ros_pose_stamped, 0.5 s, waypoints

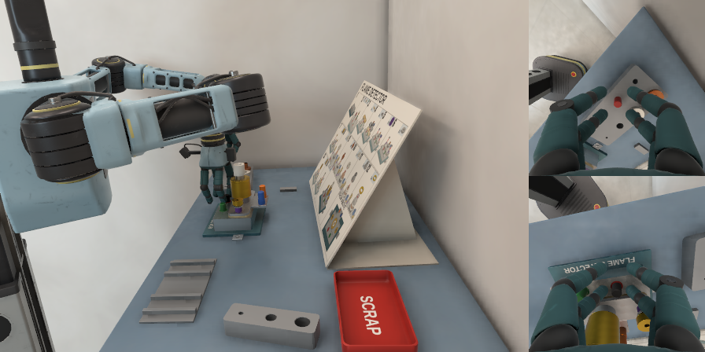R 384 103 55, 0 0 -100, 64 77 0, 25, tips 19 -21 131, 19 21 131, -19 21 131, -19 -21 131. L 483 340 81, 0 0 -100, 97 23 0, 26, tips 19 21 131, 19 -21 131, -19 -21 131, -19 21 131. Base. Camera 82 -861 423, 39 87 -31, 90 -43 -8
right_pose: {position: {x: 0.3842, y: 0.1026, z: 0.0551}, orientation: {x: -0.342, y: -0.940, z: 0.000, w: 0.001}}
right_gripper: {position: 0.0255}
right_thumb: {thumb_x: 0.0186, thumb_y: -0.0209, thumb_z: 0.1311}
right_index: {index_x: 0.0186, index_y: 0.0207, index_z: 0.1310}
right_middle: {middle_x: -0.0186, middle_y: 0.0208, middle_z: 0.1310}
right_ring: {ring_x: -0.0186, ring_y: -0.0208, ring_z: 0.1310}
left_pose: {position: {x: 0.4832, y: 0.3404, z: 0.0812}, orientation: {x: 0.619, y: 0.786, z: 0.001, w: 0.002}}
left_gripper: {position: 0.0256}
left_thumb: {thumb_x: 0.0186, thumb_y: 0.0209, thumb_z: 0.1313}
left_index: {index_x: 0.0186, index_y: -0.0209, index_z: 0.1309}
left_middle: {middle_x: -0.0186, middle_y: -0.0209, middle_z: 0.1309}
left_ring: {ring_x: -0.0186, ring_y: 0.0209, ring_z: 0.1309}
base: {forward: 0.0000, left: 0.0000, turn_left: 0.000}

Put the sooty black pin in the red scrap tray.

right_pose: {position: {x: 0.3840, y: 0.1022, z: 0.0546}, orientation: {x: -0.342, y: -0.940, z: -0.001, w: 0.000}}
right_gripper: {position: 0.0157}
right_thumb: {thumb_x: 0.0186, thumb_y: -0.0159, thumb_z: 0.1311}
right_index: {index_x: 0.0186, index_y: 0.0158, index_z: 0.1310}
right_middle: {middle_x: -0.0186, middle_y: 0.0158, middle_z: 0.1310}
right_ring: {ring_x: -0.0186, ring_y: -0.0158, ring_z: 0.1310}
left_pose: {position: {x: 0.4832, y: 0.3404, z: 0.0811}, orientation: {x: 0.619, y: 0.786, z: 0.001, w: 0.002}}
left_gripper: {position: 0.0261}
left_thumb: {thumb_x: 0.0186, thumb_y: 0.0211, thumb_z: 0.1313}
left_index: {index_x: 0.0186, index_y: -0.0212, index_z: 0.1310}
left_middle: {middle_x: -0.0186, middle_y: -0.0212, middle_z: 0.1310}
left_ring: {ring_x: -0.0186, ring_y: 0.0212, ring_z: 0.1309}
base: {forward: -0.0001, left: 0.0001, turn_left: 0.000}
